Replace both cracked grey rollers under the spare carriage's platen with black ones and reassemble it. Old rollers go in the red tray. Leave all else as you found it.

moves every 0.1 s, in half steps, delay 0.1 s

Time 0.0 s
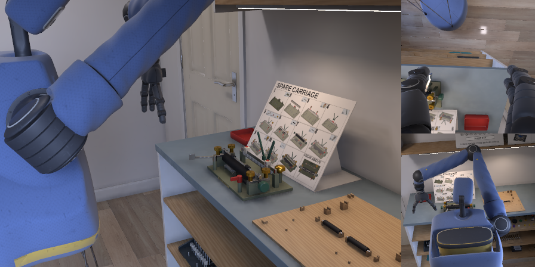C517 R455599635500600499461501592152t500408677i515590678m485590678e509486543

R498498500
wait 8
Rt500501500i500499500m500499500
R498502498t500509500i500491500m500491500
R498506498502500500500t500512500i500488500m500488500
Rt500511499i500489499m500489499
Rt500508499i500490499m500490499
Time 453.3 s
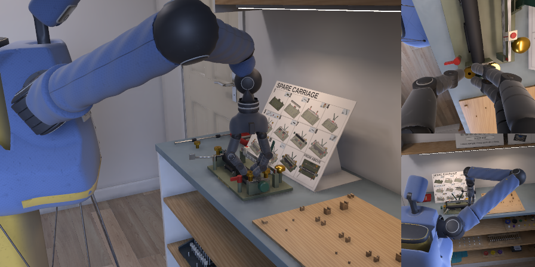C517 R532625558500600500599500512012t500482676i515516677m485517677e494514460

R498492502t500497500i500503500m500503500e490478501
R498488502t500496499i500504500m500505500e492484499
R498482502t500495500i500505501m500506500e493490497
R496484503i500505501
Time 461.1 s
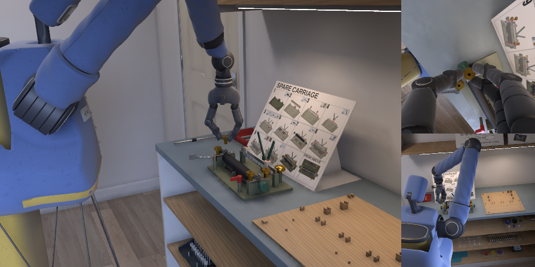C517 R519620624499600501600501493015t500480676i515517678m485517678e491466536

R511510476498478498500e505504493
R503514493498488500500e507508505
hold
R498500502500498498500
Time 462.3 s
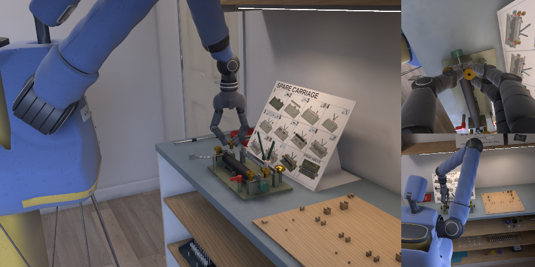C517 R522623620500600500600500508015t500480676i515517678m485517678e492467537

R499502508
R499504508
R497506505
R496508503
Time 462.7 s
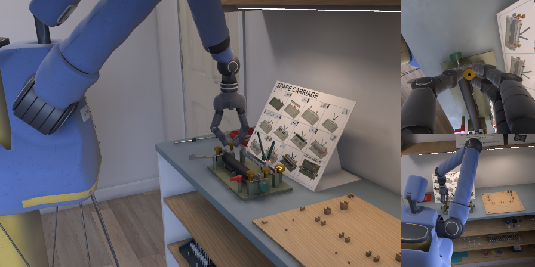C517 R522624621500600500600500507015t500480676i515517678m485517678e493468538

R498508500
R498506502
hold
R498496500
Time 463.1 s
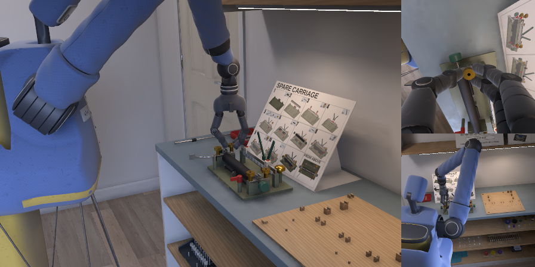C517 R522626622501600500600499508015t500480676i515517678m485516678e494469538

hold
R498498502
hold
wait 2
R498498502500542502500t500506498e536542467
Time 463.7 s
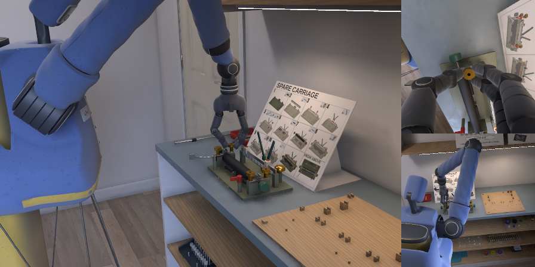C517 R522625621500600500600500507015t500479676i515517678m485516678e494469538

R498498502500582502500t500508497i500496499m500495498
R500500502500602502500
R499498504498604500500t500508497i500496499m500494498
R499498504498606500500
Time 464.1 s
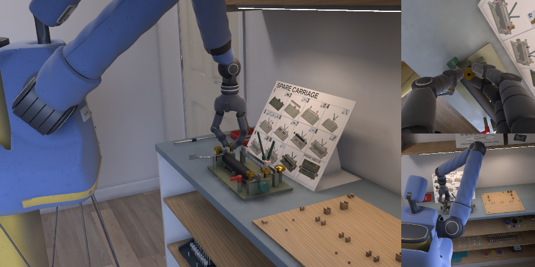C517 R522626622499600500589501454014t500480676i515516678m485516678e501477531

R499498504500604500500e520528485
R500498502500604500500
R500498502500602500500
R500498502500602500500e520530487
